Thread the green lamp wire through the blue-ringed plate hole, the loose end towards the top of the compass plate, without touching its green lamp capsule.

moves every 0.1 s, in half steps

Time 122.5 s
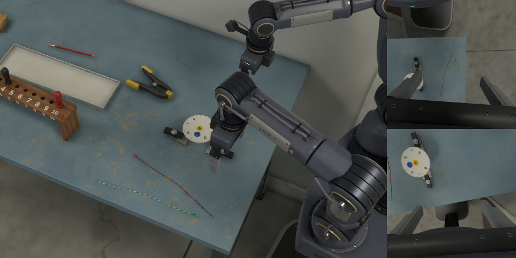C555 R551833528500600500551500586110e628760536 L529813453500600500449500414110e588758400

R503498500 L503498500500500500460
L499502502500494500460
L492510504500486500460
L477522507500472500460
L464534510500456500460
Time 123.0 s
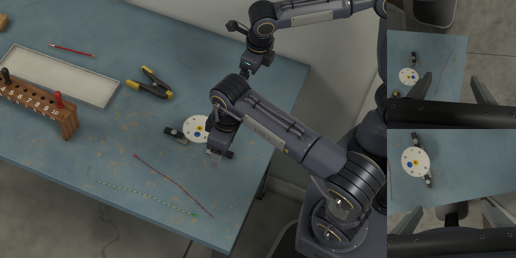C555 R551833528500600500551500586110e628760536 L526817454500600500462500407066e586757402

L452546515500442500460
L442554518500430500467
L435558520500422500500
L435560520502422501500
L437560521502422501500
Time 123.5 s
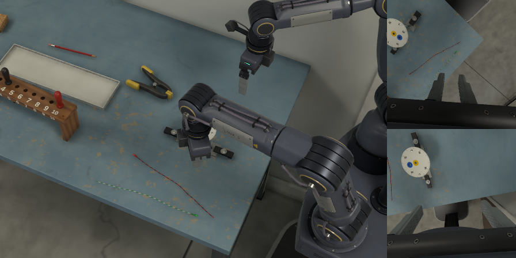C555 R551833528500600500551500586110e628760536 L511830458501600500521500402025e573759412

L437560521500422500500
L434560522499420502500
L435558520500422503500
L437558518502422501500
L435560520502422501500
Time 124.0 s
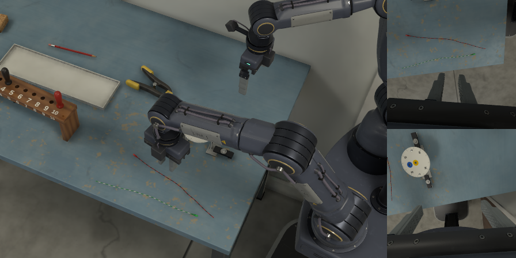C555 R551833528500600500551500586110e628760536 L492848464501600501585499447025e558765425

L435560520502422501500
L435560520500424503500
L435558520500422503500
L434560522502420501500
L434560522502420501500
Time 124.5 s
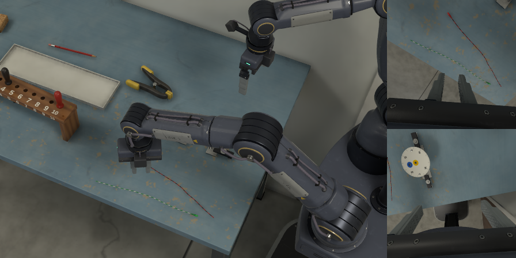C555 R551833528500600500551500586110e628760536 L475863469500600501600500509025e544777440

L435560520502422501500
L435560520502422501500
L435560520500422500500
L438562520499424502500
L447560519500434503500
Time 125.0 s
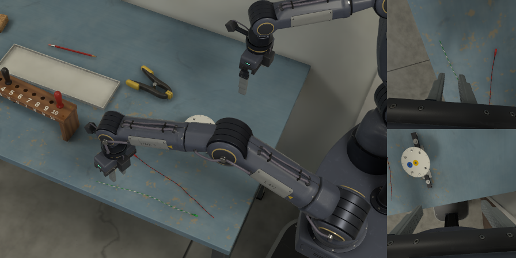C555 R551833528500600500551500586110e628760536 L458880475500600501570500571025e531799451

L458556515500446503500
L470550509502462501500
L483538505502478501500
L494526501
L500512500
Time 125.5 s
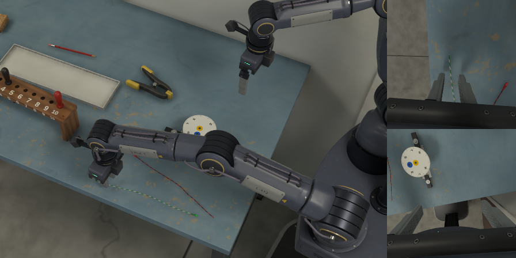C555 R551833528500600500551500586110e628760536 L451892477499600501545500589025e525816454

L503504500500500500500
hold
hold
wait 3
L506496499
hold
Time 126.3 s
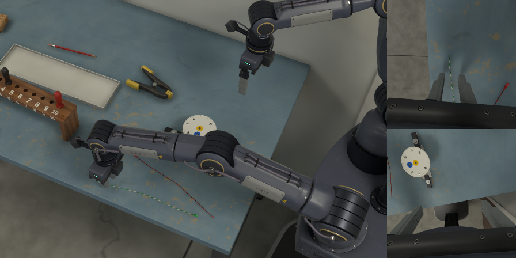C555 R551833528500600500551500586110e628760536 L451892477499600501545500589025e525816454

hold
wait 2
L500502500
L498506499500498503500
L498508499
L497506500500500503500
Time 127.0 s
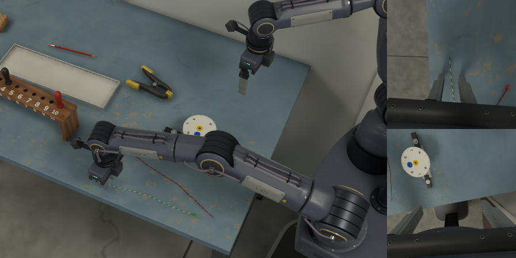C555 R551833528500600500551500586110e628760536 L450893477498600501545500590025e525817454

L497508500
L497508500500500503500
L501508498
L503508500
L503508500
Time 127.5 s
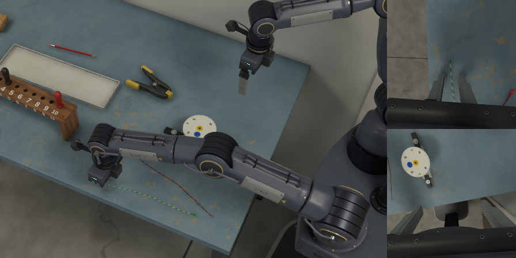C555 R551833528500600500551500586110e628760536 L449896477496600501545501589025e524818454

L503510500
L503510500
L503498500
hold
hold
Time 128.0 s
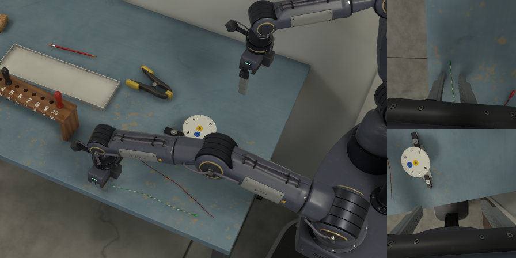C555 R551833528500600500551500586110e628760536 L449897477497600501545500589025e524819454

hold
hold
hold
L503498500500500500475
hold
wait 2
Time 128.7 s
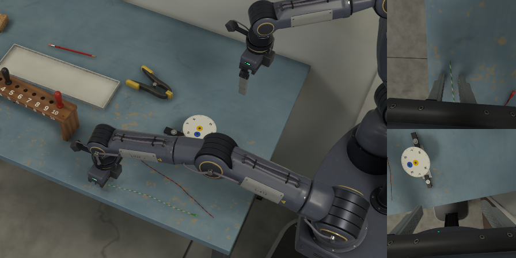C555 R551833528500600500551500586110e628760536 L449897477497600501545500589017e524819454

hold
hold
hold
hold
R501500498500502500460 L503492500
R501504498498504499460 L503486500
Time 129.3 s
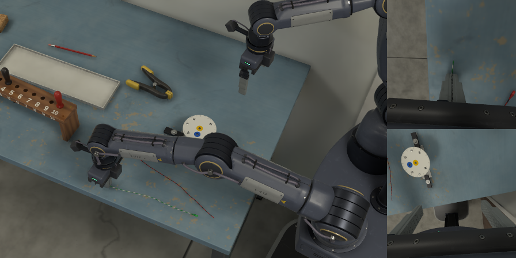C555 R551833528500600500551500586110e628760536 L449896477497600501545500589000e524819454

R500508497497506498460 L507474501502502504500
R497512495497510498460 L514464501503506505500
R495514493494514498460 L524450502507514511500
R493518492493516497463 L536444503512522517500
R492522491491520495500 L549442503517530524500
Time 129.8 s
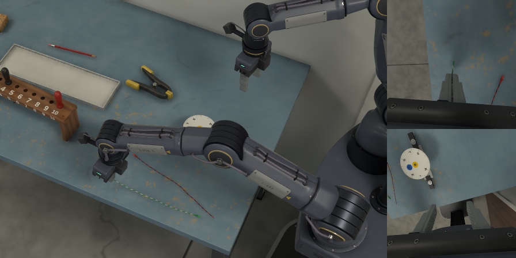C555 R550837526503600496559502580049e625761536 L453887478489599507553500585000e530801452

R489526488489524494500 L559442506520534526500
R489528488489526494500 L563450507523536526500
R487532487491526493500 L564454510526538526500
R486530486489526494500 L562462509527538524500
R486530486488526493500 L564466513528538522500
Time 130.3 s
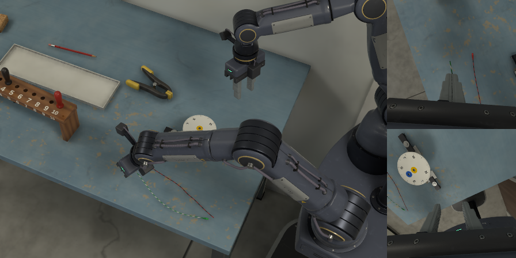C555 R546845523507599485577505564040e617764536 L469874480473590535578500562000e544776432

R487530487488526493500 L563476514531538519500
R487530487489526494500 L562484516532538518500
R486530486489528494500 L563494517534540515500
R486530486489528494500 L566500520536540513500
R484530488489526494500 L563510520537538512500e471576389
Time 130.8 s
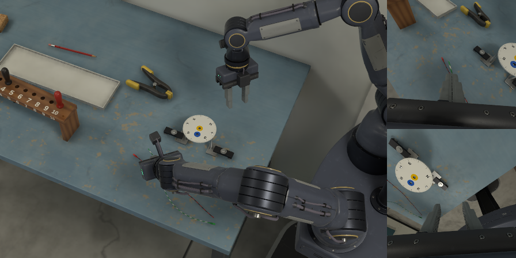C555 R542852520508596474589505545040e610768537 L483871483476573564594500535000e544779404

R486530489488526493500 L564518523538538510500e466598396
R487528487488526493500 L562526524539538506500e463614412
R489528488489524494500 L566532527539540503500
R489522491491520495500 L563536527539536503500
R491520493493518497500 L563540527538530500500
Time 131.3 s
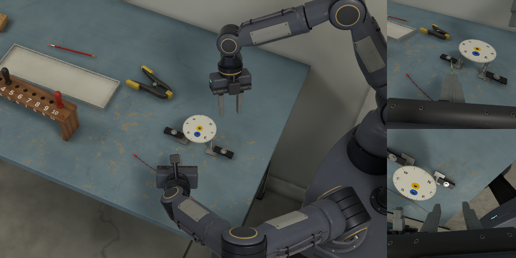C555 R537860516507592462598502521040e605773538 L501878490502542591600500498000e535808383

R492516494494516498500 L557538525532522498500
R497512495495512496500 L549534522527516498500
R498508496497508498500 L534524515518510499500
R498504499498506499500 L522514507511504499500
L512506504
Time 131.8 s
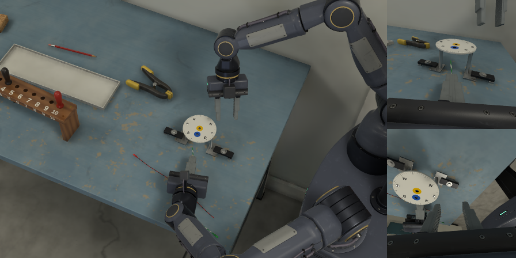C555 R535864515505591458599500511040e603775539 L512886495514522597599501485000e532830379

hold
L503500502500500500500
hold
L503498500
hold
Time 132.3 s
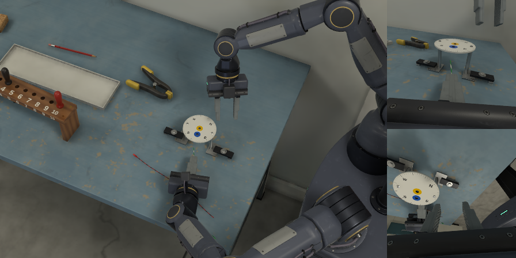C555 R535864515505591458599500511040e603775539 L512887495514521597599500485000e532831379

R504498501
R506498499
hold
hold
hold
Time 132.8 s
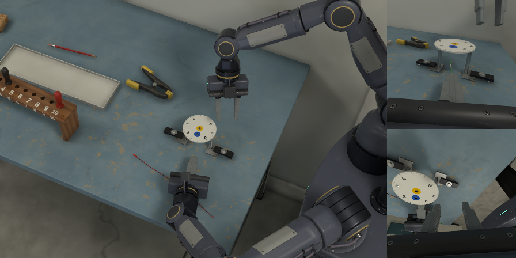C555 R536864515505591458599500511040e603775539 L512886495514521597599500485000e532831379

R503498502
hold
hold
hold
hold
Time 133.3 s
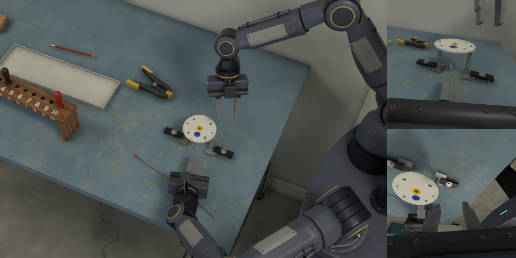C555 R536864515505591458599500511040e603775539 L512886495514521597599500485000e532831379

hold
hold
hold
hold
hold
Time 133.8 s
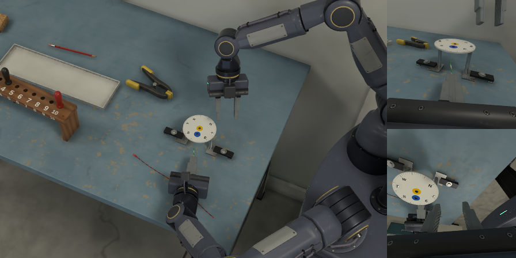C555 R536864515505591458599500511040e603775539 L512886495514521597599500485000e532831379

hold
hold
hold
hold
hold
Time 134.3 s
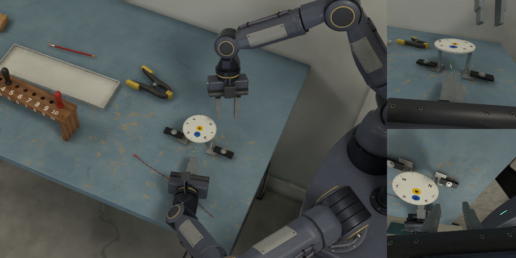C555 R536864515505591458599500511040e603775539 L512886495514521597599500485000e532831379

hold
hold
hold
hold
hold
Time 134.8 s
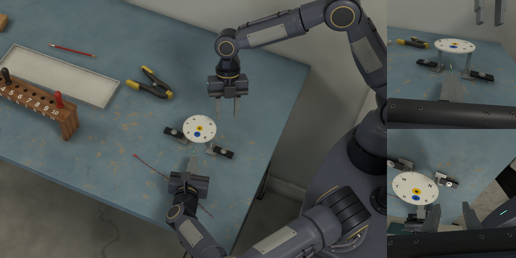C555 R536864515505591458599500511040e603775539 L512886495514521597599500485000e532831379

hold
hold
R496500499 L502496504
R488504498500504500500 L504496508
R477508497502508501500 L506494512
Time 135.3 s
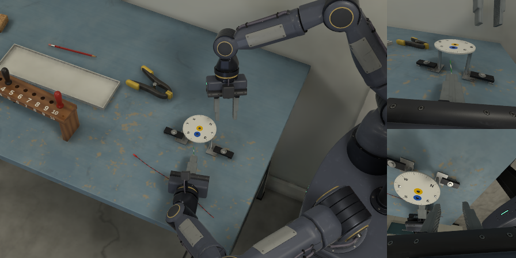C555 R535864515505591458599500511040e602775539 L512886495514521597599500485000e532831379

R467512497503510502500 L507492516
R454516497504512501500 L508492525
R448518497504514501500 L510496529
R451518497503514500500 L510498526
R460514496502512501500 L510496523
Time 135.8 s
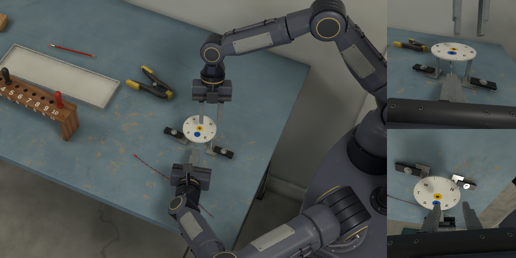C555 R522868514500592461600500499040e594781535 L514885501514521597599500485000e530832382

R471510497502510501500 L506498518
R483504499503506502500 L506498512
R493502499
hold
hold
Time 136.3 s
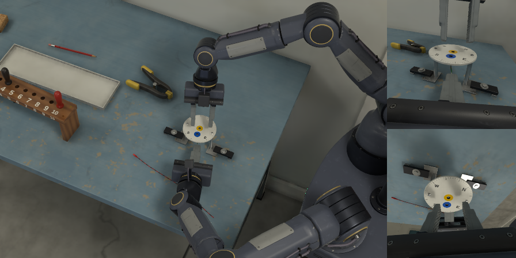C555 R517870513497593463600501494040e591784533 L515885504514521597599500485000e529833384

hold
hold
hold
L502500501
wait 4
L504496501
L504494501
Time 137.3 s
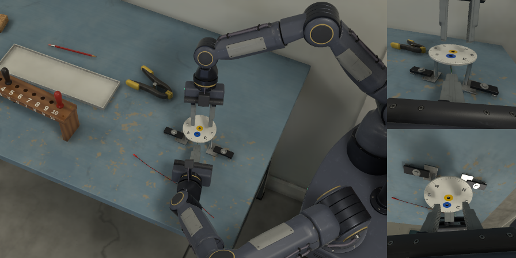C555 R517870514497593463600501494040e591784533 L515885504514521597599500485000e529833384

L503492502
L505492504
L505490504
L503490505503500500500
L501490508507500498500
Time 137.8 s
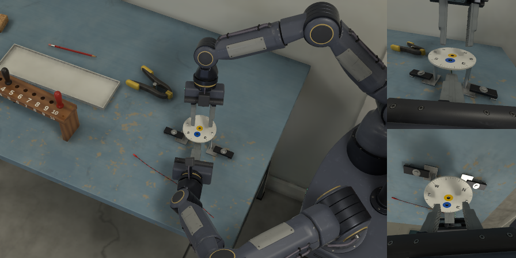C555 R517870514497593462600501494040e591784533 L515883505514520597599500485000e529832384

L500490510511500499500
L501488511514500498500
L501488511514500498500
L500488510514500498500
L501490506511500499500
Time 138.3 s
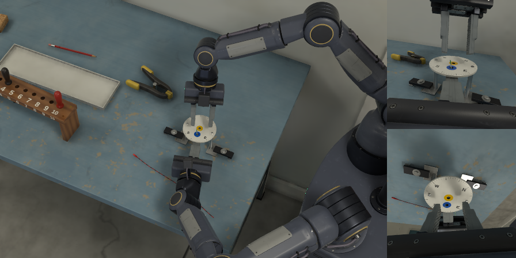C555 R517870514497593463600501494040e591784533 L514881508515508599599500485000e529840384

L502492504508500499500
hold
hold
hold
R500500497500500500480
R495502493
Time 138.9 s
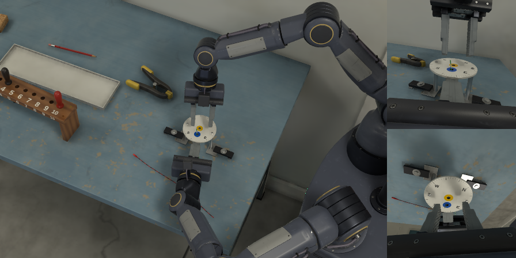C555 R517870513497593463600501494040e591784533 L514880508515505599599500485000e529842384

R489504488
R486508486
R490512487
R493514492
R500512497
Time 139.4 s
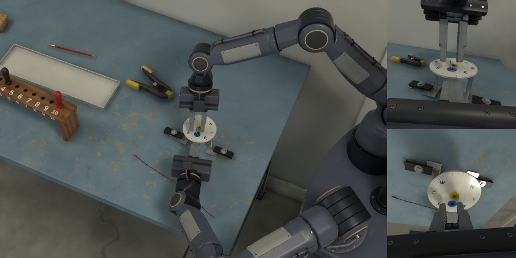C555 R514873510498593463600500494020e588787531 L514880508515505599599500485000e529842384

R503508500
R503504500
hold
hold
R503498502500500500480
hold
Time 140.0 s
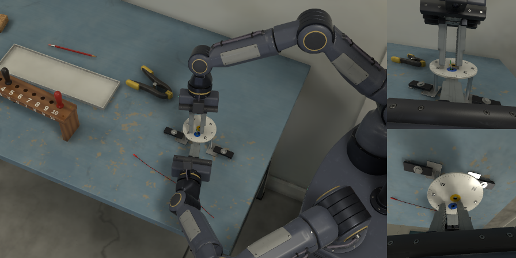C555 R514874510497593463600500494020e587788531 L514880508515505599599500485000e529842384

hold
R503498500
hold
hold
hold
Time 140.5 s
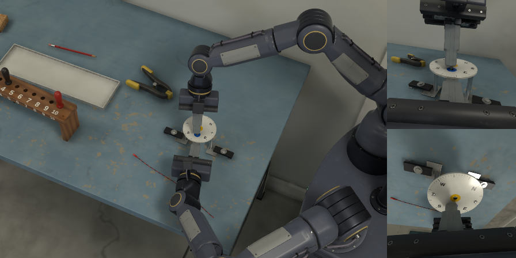C555 R514874510498593463600500494000e587788531 L514880508515505599599500485000e529842384

hold
hold
L503498500500500500514
hold
hold
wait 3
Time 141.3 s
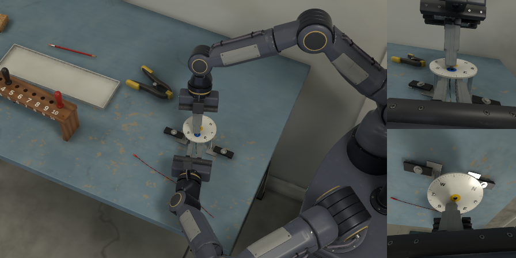C555 R514874510498593463600500494000e587788531 L514880508515505599599500485014e529842383

L503498500
L502498494
R503496500 L500498484e507500488
R503492500 L498500473
R503484500 L497498462500500500516
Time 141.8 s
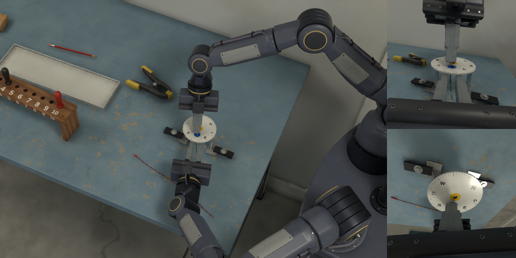C555 R514873510498593463600500494000e587788531 L514880504515505599599500485014e530842381

R503474500 L496492453
R504464498 L496486451
R505456497 L496478451
R506452499 L494470449
R505452507 L496462451
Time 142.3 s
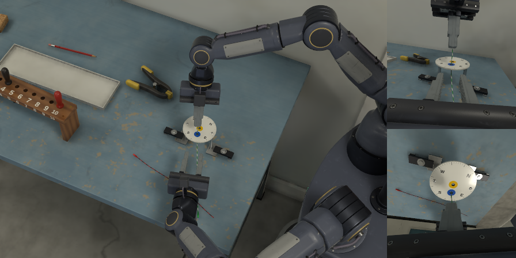C555 R514863510497593463600501494000e590784531 L512875490515505599599500485030e536834373

R505458519 L496460453
R506468531 L496462461
R505480542 L498472470
R505492548 L501480480
R504504547 L500488490
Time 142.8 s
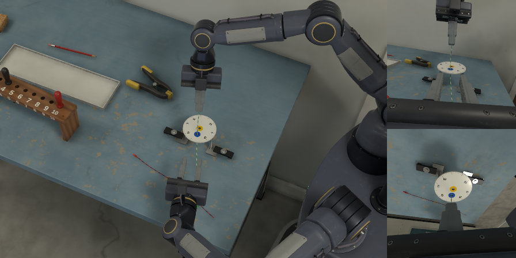C555 R515858518497593463600500494000e592783534 L511868482515505599599500485030e541825369

R505510542
R504510534 L503498500
R504508524
R504504511
hold
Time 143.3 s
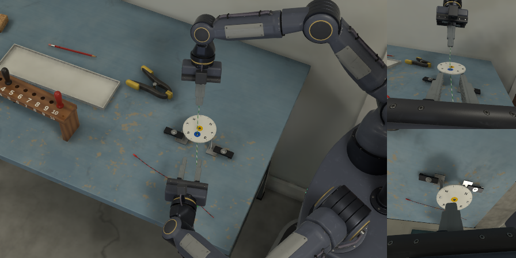C555 R515860525498593462600500494000e592785537 L510867481515505599599500485030e541825368

hold
hold
hold
hold
hold
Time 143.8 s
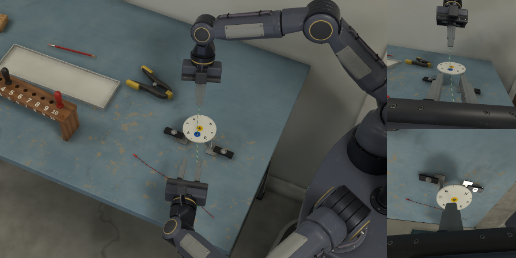C555 R515860525498593463600500494000e592785537 L510867482515505599599500485030e541825368

hold
hold
hold
hold
hold
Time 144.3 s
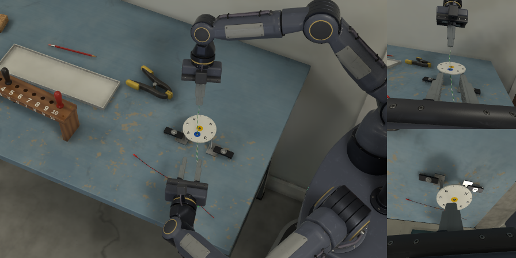C555 R515860525498593463600500494000e592785537 L510867482515505599599500485030e541825368

hold
hold
hold
hold
hold
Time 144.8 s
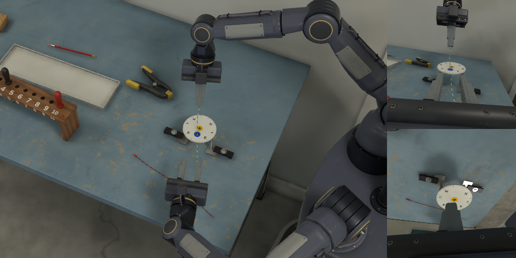C555 R515860525498593463600500494000e592785537 L510867482515505599599500485030e541825368

hold
hold
hold
R502498501500500500530
hold
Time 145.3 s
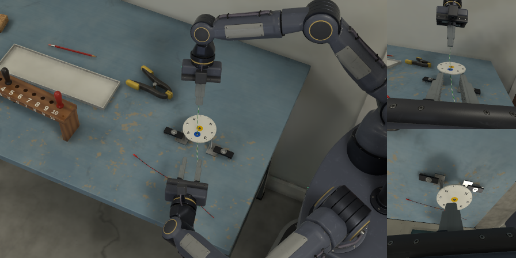C555 R515860525498593463600500494000e592785537 L510867482515505599599500485030e541825368

hold
hold
hold
hold
R503496502
